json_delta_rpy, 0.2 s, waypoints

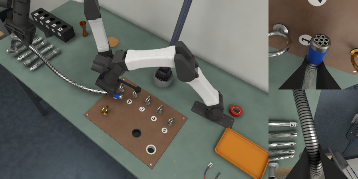R 312 -539 1055, 33 -27 -91, 92 30 24, 19. L 238 -158 862, 9 -34 -94, 98 18 3, 19. Camera 663 200 1695, -50 -28 -82, -52 86 2

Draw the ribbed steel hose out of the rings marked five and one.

{"right": {"position": {"x": -10.5, "y": 27.7, "z": -0.7}, "rotation": {"roll": 2.5, "pitch": -0.6, "yaw": -0.3}, "grip": 0.12}, "left": {"position": {"x": 9.1, "y": 43.2, "z": 10.6}, "rotation": {"roll": -0.1, "pitch": -1.0, "yaw": -3.0}, "grip": 0.12}}
